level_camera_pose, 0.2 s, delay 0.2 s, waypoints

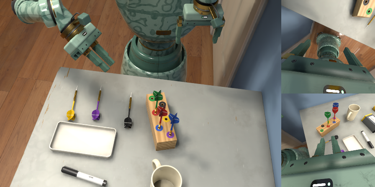R -79 634 589, 71 59 -39, -38 -15 -91, 22. L 200 636 711, 0 100 0, -100 0 -5, 110. Camera 818, 2 80 61, 100 -3 0
R480658397571559461462485409022 L550659428500600500400500495110

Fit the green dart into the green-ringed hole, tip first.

R499670388564563456448494415022
